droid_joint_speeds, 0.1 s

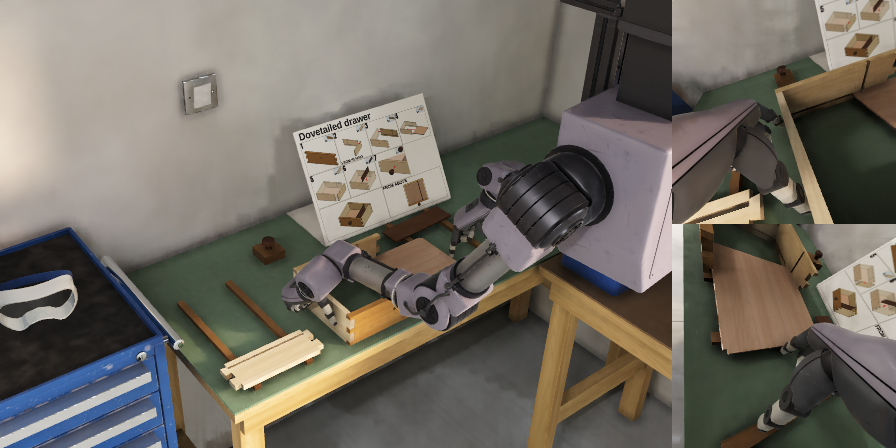R joints 23 8 62 27 -66 -48, 546 -295 30, -13 -11 -99, 77 62 -17, 64, tips 15 -7 124, 25 99 126, 5 43 74, -11 40 66, -27 38 60. L joints 27 -5 53 17 -44 -2, 621 155 41, -2 -34 -94, -100 1 1, 71, tips 14 12 123, 26 -105 124, 5 -44 74, -11 -40 66, -27 -38 59. Torso joints 575. Base. Camera -543 1155 1281, 62 -56 -55, -67 -74 1

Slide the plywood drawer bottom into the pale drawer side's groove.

[-0.02, -0.10, 0.06, -0.12, -0.01, 0.07, 0.33, 0.000, 0.000, 0.000, 0.000, 0.000, 0.000, 0.000, 0.000, 0.000, 0.000, 0.000, 0.000, 0.000, 0.000, 0.000, 0.00, -0.06, -0.03, -0.07, 0.04, 0.04, 0.26, 0.011, 0.000, -0.003, 0.000, 0.000, 0.000, 0.000, 0.000, 0.000, 0.000, 0.000, 0.000, 0.000, 0.000, 0.000, 0.000, 0.000, 0.000, 0.00]
